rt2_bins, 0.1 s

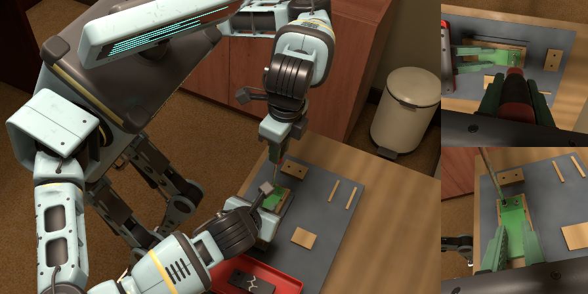R 465 -88 931, 2 79 -61, 100 -1 2, 20. L 458 -30 1053, 0 0 -100, 10 99 0, 29. Base. Camera 652 -632 1821, -31 56 -77, 88 48 0

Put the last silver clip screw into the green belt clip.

0 128 128 128 128 128 128 210 128 128 128 129 127 82 255 128 128 128
